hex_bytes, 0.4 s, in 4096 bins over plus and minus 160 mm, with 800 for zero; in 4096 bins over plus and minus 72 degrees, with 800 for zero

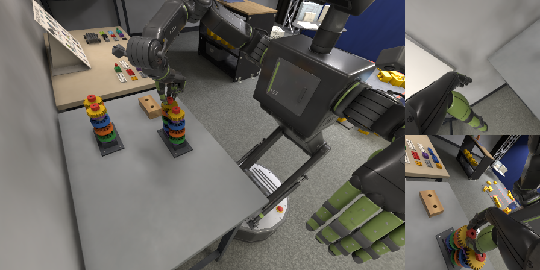R -89 382 541, -1 100 1, 42 -1 91, 16, tips 15 30 124, 24 60 125, 6 63 125, -10 42 56, -22 41 51. L 222 256 120, 0 100 0, 85 0 53, 96, tips 15 12 123, 21 -106 124, 4 -106 125, -13 -107 122, -28 -104 102. Base. Camera 565, 5 71 70, 100 -7 0

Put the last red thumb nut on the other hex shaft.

7FF7EF83480B80A6C3CC67EE74E82D80A85280B80387D81D7FD7F87F97F97F6801800800800800800800000800800800800800800800800800800800800800800800800800800
